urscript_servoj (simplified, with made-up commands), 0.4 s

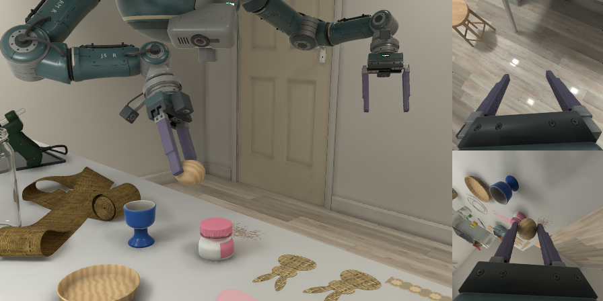R joints -1 52 -44 134 -6 -83 41, 301 -238 99, 61 -20 -77, -20 90 -39, 41. L joints 12 58 -1 85 83 -82 119, 360 345 156, 30 -41 -86, -84 -55 -4, 80. Torso joints 582. Camera 888 -720 311, -69 68 -23, 70 71 0
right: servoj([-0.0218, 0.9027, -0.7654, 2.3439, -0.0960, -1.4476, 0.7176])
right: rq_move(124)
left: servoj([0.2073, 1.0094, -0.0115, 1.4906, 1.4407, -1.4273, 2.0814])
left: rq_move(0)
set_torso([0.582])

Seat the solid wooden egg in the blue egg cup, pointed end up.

right: servoj([0.1576, 0.9367, -0.9200, 2.4044, -0.0910, -1.6685, 0.2479])
right: rq_move(152)
